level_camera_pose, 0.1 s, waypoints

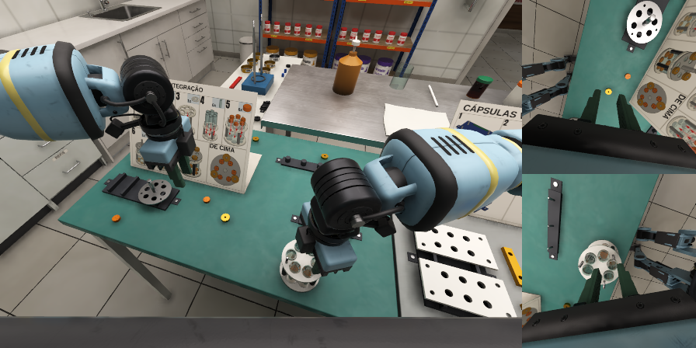R 105 439 181, -1 100 0, 20 1 -98, 30. L -174 370 341, 1 100 1, 16 -1 99, 30. Base. Head 0 47. Camera 562, 0 73 68, 100 0 0
R526610295499600500520501402030 L456593335501600501516499599030 B500500500 E500500

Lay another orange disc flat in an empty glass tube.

R535603308499600500520500402030 L454594341500600501536499593030 E501500
